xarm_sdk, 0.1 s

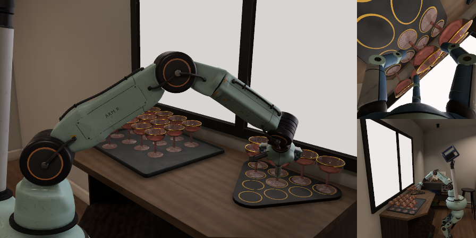R 649 -251 105, 62 34 -70, 62 34 71, 87, tips 0 -32 147, 55 31 146, -52 30 147. Base. Camera -383 -818 581, 67 69 -28, 72 -70 2
arm.set_servo_cartesian([649.1, -251.3, 104.7, 134.8, 0.0, 118.6])
arm.set_gripper_position(523)
arm.move_thumb(0.0, -32.4, 146.7)
arm.move_index(54.8, 31.3, 146.4)
arm.move_middle(-51.7, 29.7, 147.0)
base.move(0.0, 0.0, 0.0)

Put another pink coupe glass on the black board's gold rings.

arm.set_servo_cartesian([626.8, -246.5, 134.7, 134.8, 0.0, 119.1])
arm.set_gripper_position(521)
arm.move_index(55.1, 31.3, 146.3)
arm.move_middle(-51.8, 30.0, 146.8)
base.move(0.1, 0.0, 0.0)
